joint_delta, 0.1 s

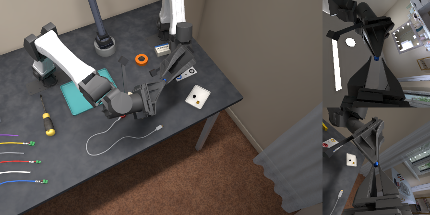R joints 20 29 74 16 28 95, 476 32 1066, 9 97 -23, 53 15 84, 12. L joints 19 7 132 -74 66 47, 466 51 1063, 64 -67 38, 74 40 -55, 26. Camera 870 -221 1730, -41 27 -87, 49 87 4

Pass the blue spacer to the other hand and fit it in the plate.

R499502498503497495490 L495495505499496504501
